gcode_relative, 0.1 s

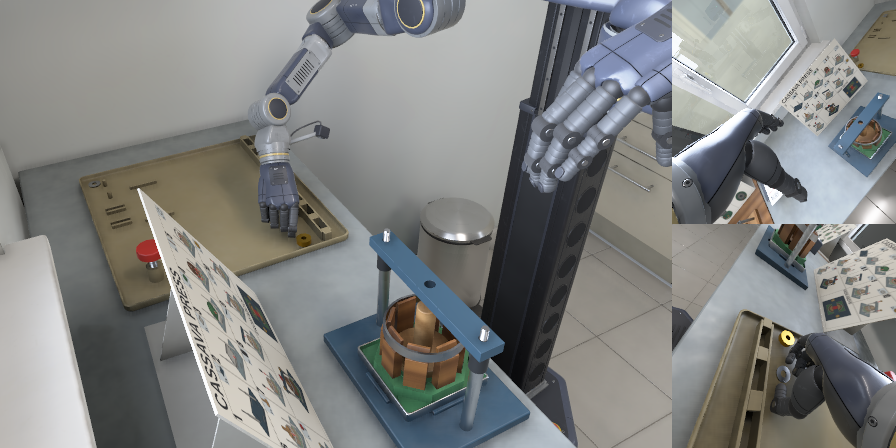R 386 -250 1, 1 2 -100, 43 90 2, 20, tips 16 23 106, 17 71 108, 6 44 74, -10 40 66, -21 39 60. L 446 373 472, 0 0 -100, -88 48 0, 96, tips 15 12 123, 21 -106 124, 4 -106 125, -13 -107 122, -28 -104 102. Base. Camera 887 595 725, -48 -65 -59, -80 59 -1

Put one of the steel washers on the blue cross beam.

T1 G91 G1 X0.0 Y0.0 Z0.0 A0.0 B0.0 C0.0 S15.9
T1 M100 (thumb) 0.9 4.0 -0.1
T1 M100 (index) 0.0 -4.0 -0.2
